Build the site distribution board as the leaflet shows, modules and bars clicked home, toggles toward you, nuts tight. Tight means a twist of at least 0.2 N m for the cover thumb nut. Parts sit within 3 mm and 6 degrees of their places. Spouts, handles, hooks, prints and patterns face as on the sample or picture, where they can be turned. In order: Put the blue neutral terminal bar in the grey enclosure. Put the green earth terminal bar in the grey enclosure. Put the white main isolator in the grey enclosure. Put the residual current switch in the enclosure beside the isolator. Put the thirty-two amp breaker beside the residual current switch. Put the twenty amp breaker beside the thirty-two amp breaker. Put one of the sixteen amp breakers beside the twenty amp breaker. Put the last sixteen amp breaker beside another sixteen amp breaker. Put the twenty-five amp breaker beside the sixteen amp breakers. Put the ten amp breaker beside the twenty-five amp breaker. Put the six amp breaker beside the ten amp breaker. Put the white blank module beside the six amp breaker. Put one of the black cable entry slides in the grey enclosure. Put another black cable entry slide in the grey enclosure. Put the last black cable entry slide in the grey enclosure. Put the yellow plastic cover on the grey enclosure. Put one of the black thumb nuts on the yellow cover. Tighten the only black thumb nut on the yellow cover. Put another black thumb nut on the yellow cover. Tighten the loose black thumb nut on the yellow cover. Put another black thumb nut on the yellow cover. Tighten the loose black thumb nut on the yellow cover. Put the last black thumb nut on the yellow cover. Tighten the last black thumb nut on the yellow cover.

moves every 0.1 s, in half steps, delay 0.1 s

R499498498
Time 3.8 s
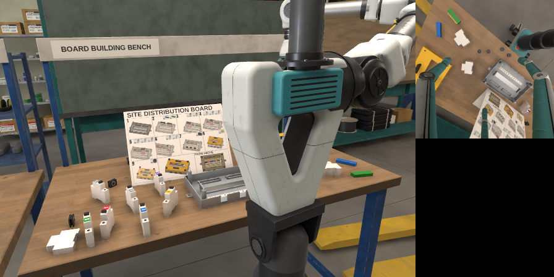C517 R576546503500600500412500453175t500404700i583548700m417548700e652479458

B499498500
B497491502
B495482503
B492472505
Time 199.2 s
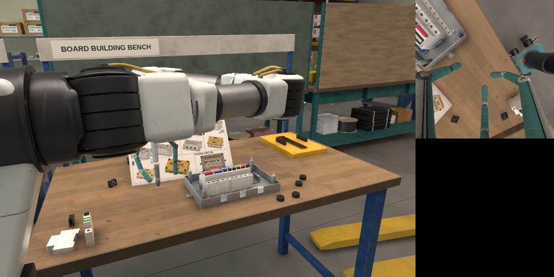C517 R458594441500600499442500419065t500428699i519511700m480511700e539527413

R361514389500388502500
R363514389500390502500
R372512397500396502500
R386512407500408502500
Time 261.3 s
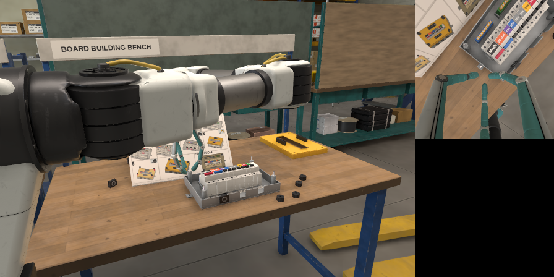C517 R478596472508599507554502416027t500476699i515509700m484509700e541518411

R335514551512472490500
R335514551514472490500
R335514551514472490500
R335514549512472490500
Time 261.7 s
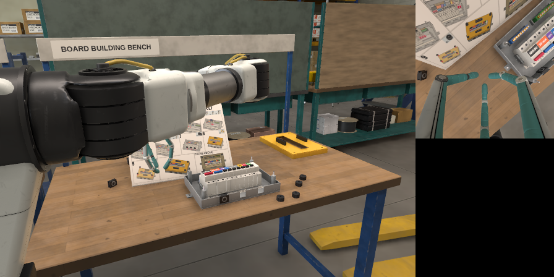C517 R453598481513598515566503425027t500476699i515509700m484509700e522518428

R335516549512472488500e340448578
R337520549510472488500e332448567
R343524550512474488500
R360532545510478490500
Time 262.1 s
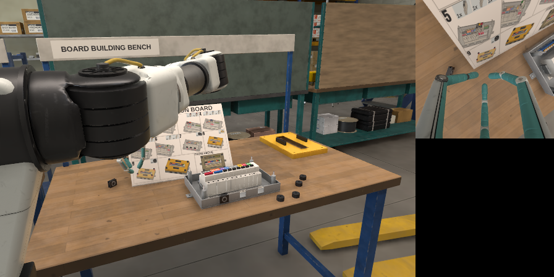C517 R428602490517596522577502436027t500476699i515509700m484509700e496512440

R380540538510480491500
R412536526507484493500
R440530516
R468516507
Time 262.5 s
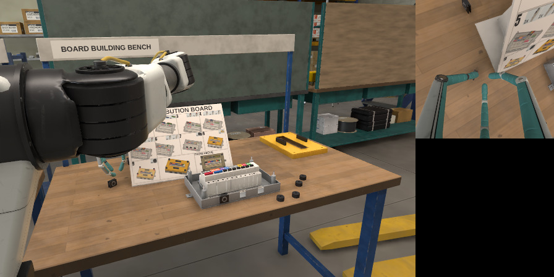C517 R412607495519594527582500443027t500476699i515509700m484509700e478515443

R486508502502498498500
hold
hold
hold
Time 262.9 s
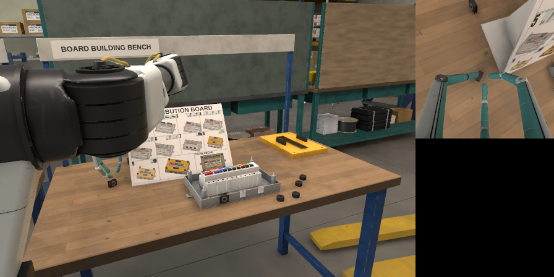C517 R410609496519594528583500444027t500476699i515509700m484509700e476516443

Rt500497500i495497500m506497500
hold
hold
Rm502499500
hold
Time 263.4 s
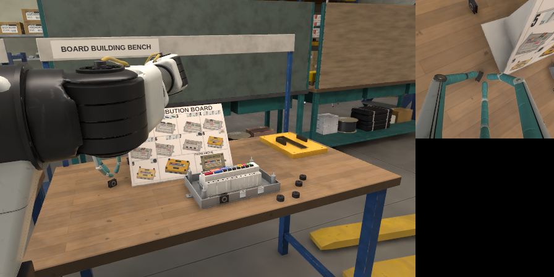C517 R410609496519594528583500444020t500473699i510506700m491506700e476516443

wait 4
R498502498500498500500
R498510498
R500522498500496500500
R500532498
R500538498
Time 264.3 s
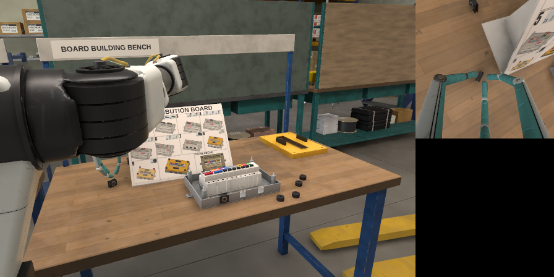C517 R410611496519594528583500445020t500473699i510506700m491506700e476517443

R498540498
R498536498
R496528499
R494516501
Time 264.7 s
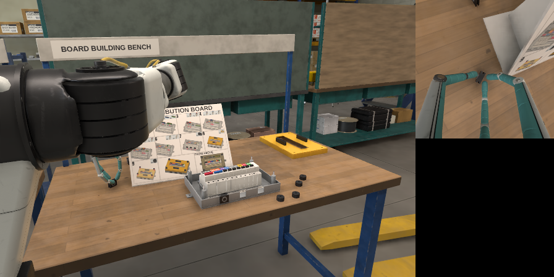C517 R410617496519594528584500445020t500473699i510506700m491506700e475520443

hold
R494502499
hold
hold
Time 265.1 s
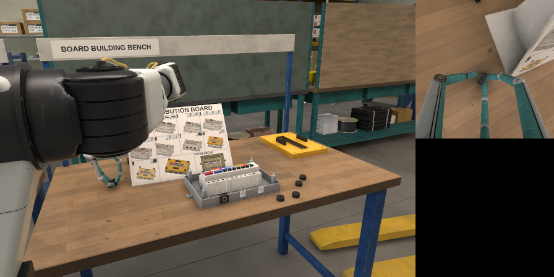C517 R409619497519594529584500445020t500473699i510506700m491506700e474521443

hold
Rt500506501i496497500m504498500
Rt500509500
Rt500510499m503498500
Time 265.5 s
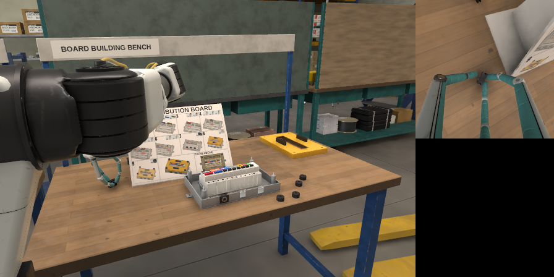C517 R409619497518594529584500445014t500477700i508504700m493504700e474521443

Rt500511498
Rt500512497i498499499
Rt500511497i497497499m501497499
Ri497494498m502493498
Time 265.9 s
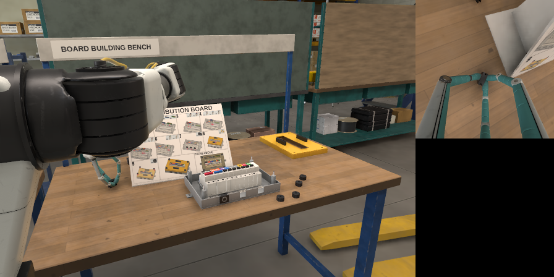C517 R409619497518594529584500445009t500485699i506506700m494506700e474521443

Ri496491498m503490497
Ri496488497m503488496
Ri496487497m504487496
hold
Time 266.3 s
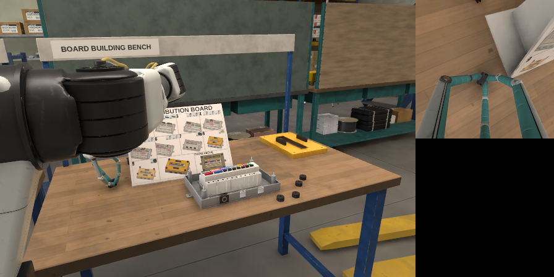C517 R409619497518594529584500445008t500483699i505504700m494503699e474521443

hold
R503484496
R505468495500504502500
R517440493501514506500
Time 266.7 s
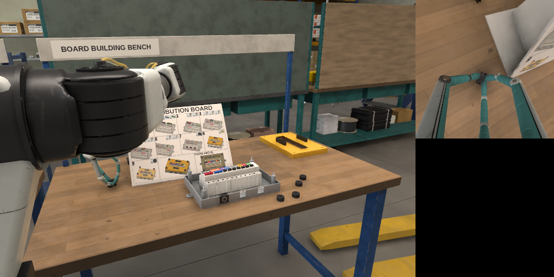C517 R410619497519594529584500445008t500481700i505502700m493502699e475520443

R532414489502528513500
R557394485503548521500
R580384481503566527500
R601396477502584533500
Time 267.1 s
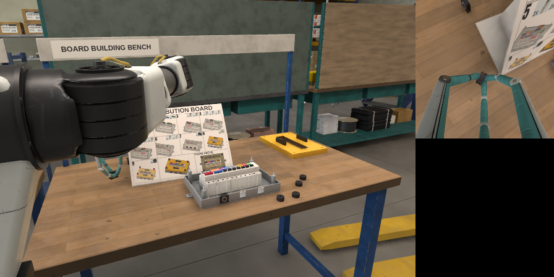C517 R415606495516595527573507432008t500481700i505502700m493502699e486514442

R614416473502596537500
R625442471499604538500e640490453
R629464469498610538500e636498442
R631480470494612537500
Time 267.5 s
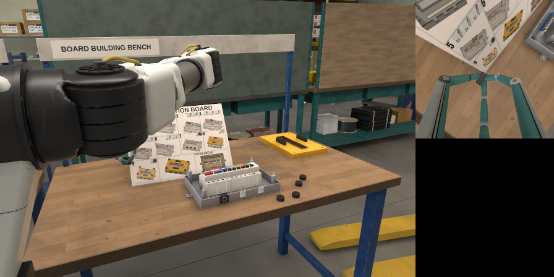C517 R433594491509597521529518406008t500481700i505502700m493502699e508511435

R631490468492614535500
R631494470490614533500
R631496468487616530500
R631498468485616530500
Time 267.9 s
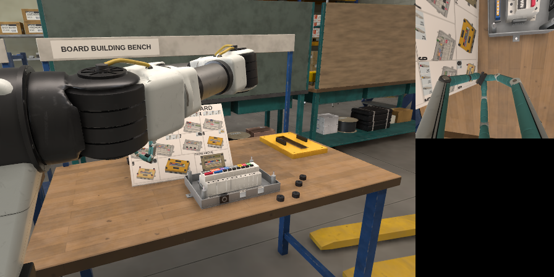C517 R453592487501599515466514407008t500481700i505502700m493502699e528514424

R633498468483616528500
R633498468479616525500
R633498468478616523500
R633496470474616520500
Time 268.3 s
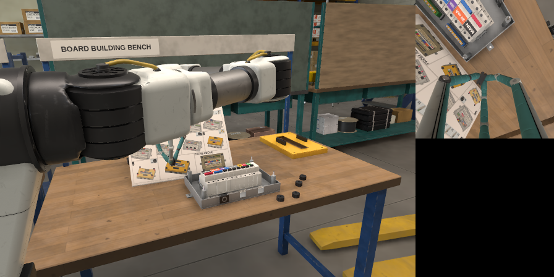C517 R473592481492599507417497445008t500481700i505502700m493502699e542518410

R633498468473614518500
R633498468469614517500
R631500470467614515500
R633504470465614512500
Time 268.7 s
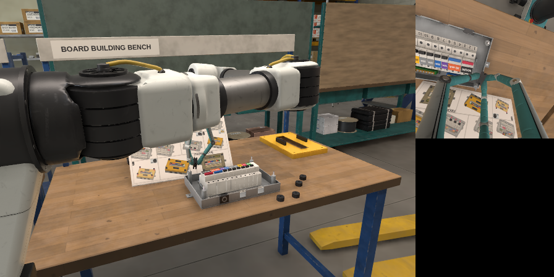C517 R494592477484599500401484505008t500481700i505502700m493502699e551520398

R633512470464614510500
R631526470462612508500
R627544469461608505500
R613560471463596504500
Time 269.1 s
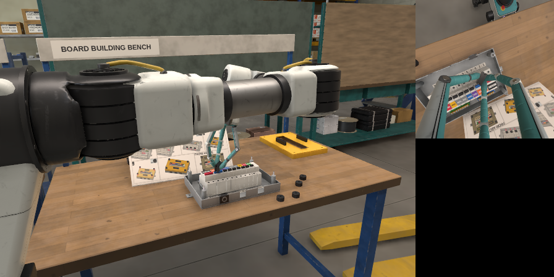C517 R514595472475597493425486564008t500481700i505502700m493502699e555521390

R597566476467582502500
R570558482477558502500
R545544487486538500500
R524526492492520499500
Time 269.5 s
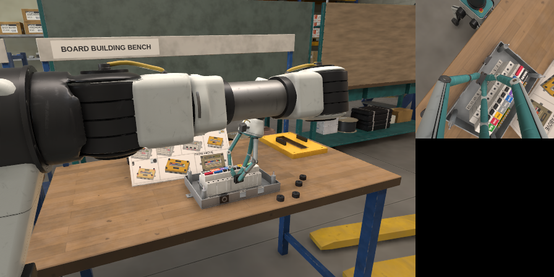C517 R529605468469594488458498591008t500481700i505502700m493502699e556522388

R509512495
hold
hold
hold
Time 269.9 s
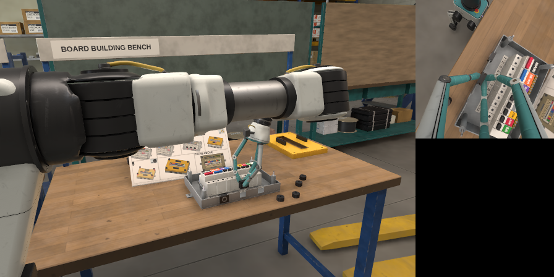C517 R531608468469594487464501593008t500481700i505502700m493502699e556522388

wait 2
R496496497
hold
R494496497
hold
R497496495
hold
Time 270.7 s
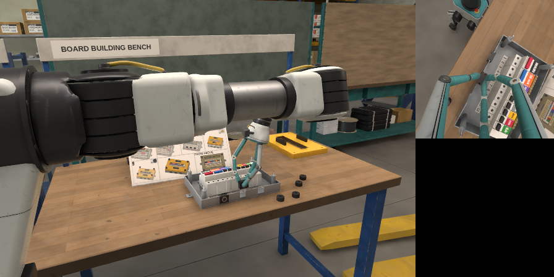C517 R530608468469594487464501593008t500481700i505502700m493502699e556522388

hold
R499496496500500502500
R498498498
R498500498499498504500
R496504499499496506500
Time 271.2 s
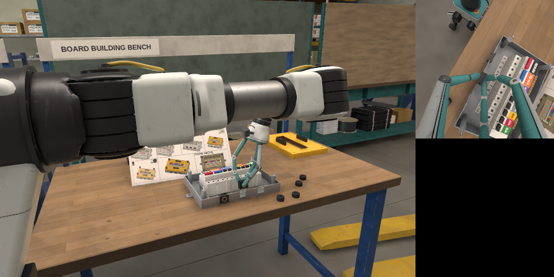C517 R530608468468594487464500593008t500481700i505502700m493502699e556522388

R496508499499494506500
R498512498
R496512497
R499512496
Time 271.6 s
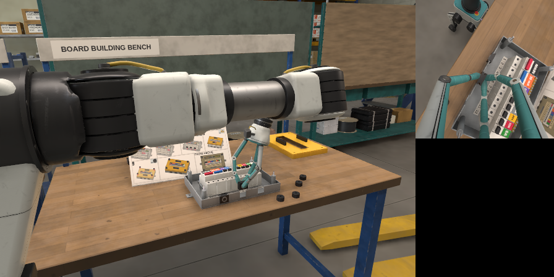C517 R530609468466593486462500592008t500481700i505502700m493502699e555523390

R498512498
R498512498
R498512498
R498512498
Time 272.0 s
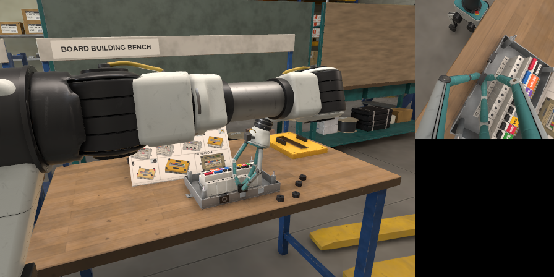C517 R530612468466593486461500592008t500481700i505502700m493502699e555523390

R499512496
R499512496
R499512496
R498512498
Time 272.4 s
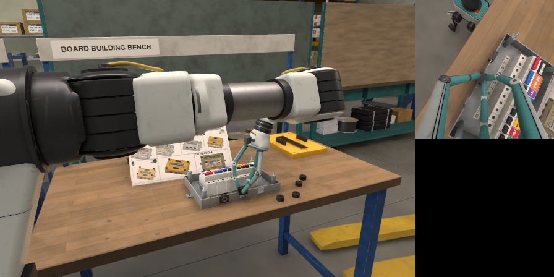C517 R530614468466593486461500592008t500481700i505502700m493502699e555523391

R498512498
R498512498
R497510495
R497506495
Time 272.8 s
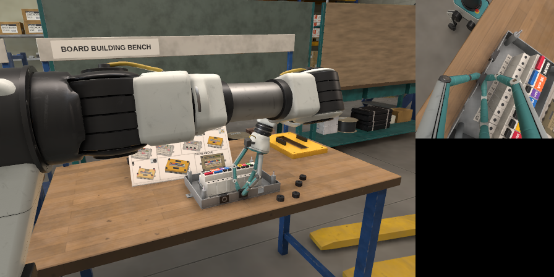C517 R530617468466593486461500592008t500481700i505502700m493502699e555524391

hold
hold
R498498498t500493500i505503499m495503499
Rt500494499
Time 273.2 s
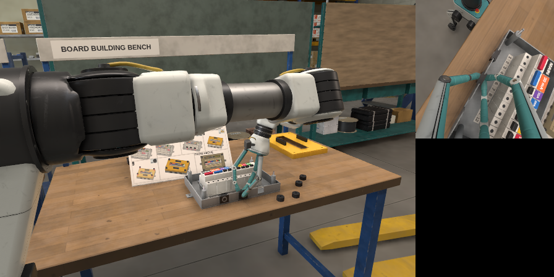C517 R530617468466593486461500592008t500481700i505502699m493502699e555524391

Rt500494499i505503499m495503499
Rt500494500i507504500m493504500
Rt500497501i506504501m495504501
hold
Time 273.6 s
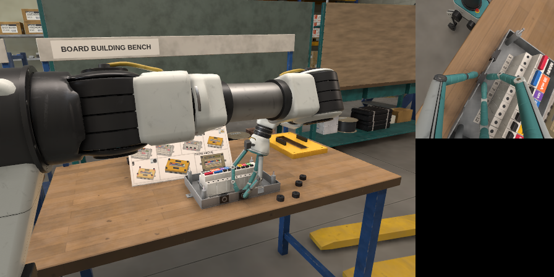C517 R530618468466593486461500592026t500472699i513507698m486506698e555524391

Rt500502500m500502501
hold
hold
R498482498
R496466497
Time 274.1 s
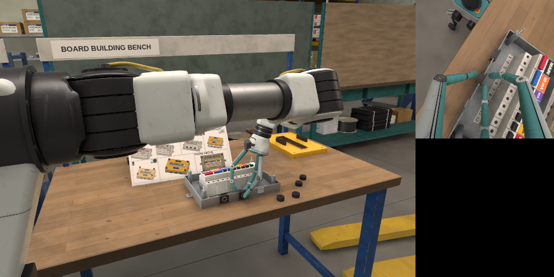C517 R530617468466593486461500592029t500473699i516509699m485509699e555524391

R494434497500496500500
R489410494502490500500
R473392491510476502500
R456390486516458503500
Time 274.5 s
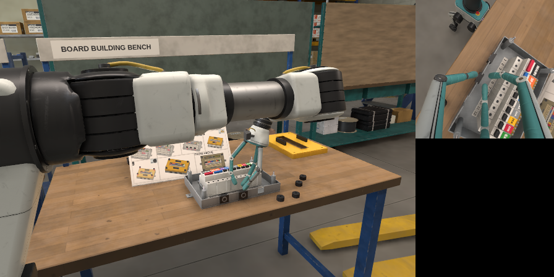C517 R529606468466593486457498590029t500473699i516509699m485509699e556522389

R430406480524434504500
R411430477530414505500
R397456474535398506500
R389476473538390504500
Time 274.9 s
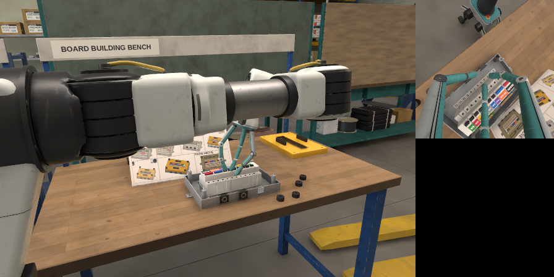C517 R517594465470594487425485565029t500473699i516509699m485509699e557521387

R387490472538386504500
R385500472536386504500
R385504472534384506500
R385506470532384505500
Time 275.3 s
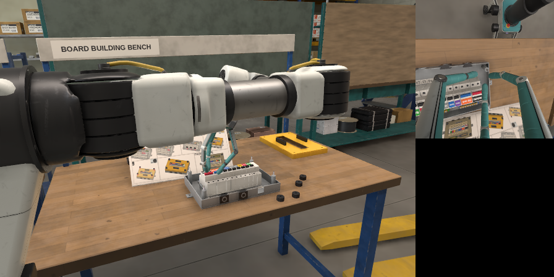C517 R500593461476596489403476506029t500473699i516509699m485509699e556521389

R385508470530384503500
R383508470528384503500
R385510472528382501500e473500552
R385512472526382500500e468500555
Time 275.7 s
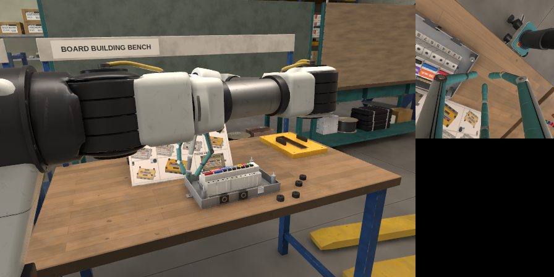C517 R482595457481598490420479444029t500473699i516509699m485509699e552521396

R385512472524382500500e461494562
R385512470522382500500e454500565
R385512470520382499500e450498568
R385512470520382499500e443502569
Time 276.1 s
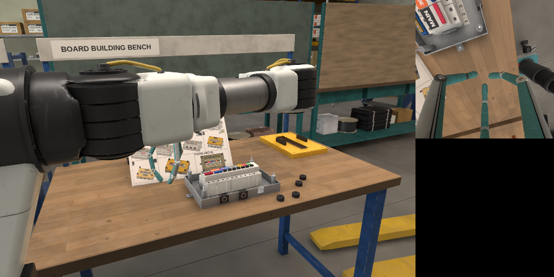C517 R465598454487599492470489405029t500473699i516509699m485509699e545521406

R385512470519382497500
R385512470517380497500
R385514470515380496500
R385514472513380496500
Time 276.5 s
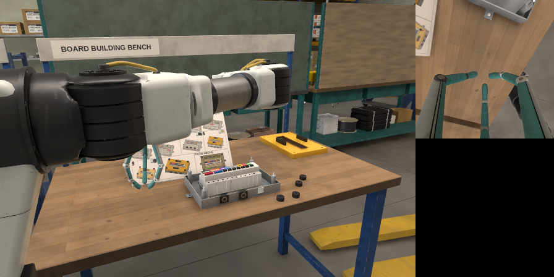C517 R447600450493600495533498406029t500473699i516509699m485509699e534521419

R385514472513380496500
R387514471511382494500e403500569
R395512472509390493500
R407510476507402493500
